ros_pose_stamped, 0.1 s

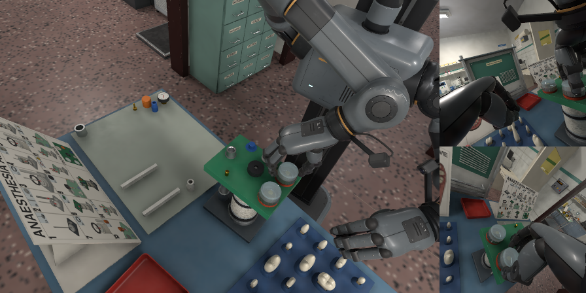R 473 30 242, -1 0 -100, 53 -85 0, 41, tips 17 17 123, 26 75 125, 6 75 125, -13 41 58. L 529 177 236, 23 -53 -82, -84 32 -44, 0, tips 15 -38 123, 24 -49 124, 6 -50 124, -13 -51 121. Base. Camera 849 101 723, -53 -35 -77, -63 78 7
right_pose: {position: {x: 0.4726, y: 0.0301, z: 0.2420}, orientation: {x: 0.961, y: 0.277, z: -0.004, w: 0.000}}
right_gripper: {position: 0.0407}
right_thumb: {thumb_x: 0.0173, thumb_y: 0.0174, thumb_z: 0.1232}
right_index: {index_x: 0.0261, index_y: 0.0746, index_z: 0.1247}
right_middle: {middle_x: 0.0056, middle_y: 0.0747, middle_z: 0.1246}
right_ring: {ring_x: -0.0134, ring_y: 0.0411, ring_z: 0.0582}
left_pose: {position: {x: 0.5289, y: 0.1775, z: 0.2357}, orientation: {x: 0.504, y: -0.810, z: 0.297, w: 0.044}}
left_gripper: {position: 0.0000}
left_thumb: {thumb_x: 0.0154, thumb_y: -0.0382, thumb_z: 0.1226}
left_index: {index_x: 0.0236, index_y: -0.0488, index_z: 0.1243}
left_middle: {middle_x: 0.0056, middle_y: -0.0501, middle_z: 0.1240}
left_ring: {ring_x: -0.0130, ring_y: -0.0515, ring_z: 0.1210}
base: {forward: 0.0000, left: 0.0000, turn_left: 0.000}

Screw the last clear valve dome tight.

right_pose: {position: {x: 0.4733, y: 0.0303, z: 0.2416}, orientation: {x: 0.932, y: 0.363, z: -0.004, w: 0.001}}
right_gripper: {position: 0.0516}
right_thumb: {thumb_x: 0.0173, thumb_y: 0.0115, thumb_z: 0.1237}
right_index: {index_x: 0.0270, index_y: 0.0812, index_z: 0.1248}
right_middle: {middle_x: 0.0056, middle_y: 0.0812, middle_z: 0.1248}
right_ring: {ring_x: -0.0134, ring_y: 0.0406, ring_z: 0.0622}
left_pose: {position: {x: 0.5292, y: 0.1773, z: 0.2357}, orientation: {x: 0.504, y: -0.810, z: 0.297, w: 0.044}}
left_thumb: {thumb_x: 0.0158, thumb_y: -0.0412, thumb_z: 0.1224}
left_index: {index_x: 0.0236, index_y: -0.0517, index_z: 0.1243}
left_middle: {middle_x: 0.0056, middle_y: -0.0499, middle_z: 0.1233}
left_ring: {ring_x: -0.0135, ring_y: -0.0521, ring_z: 0.1211}
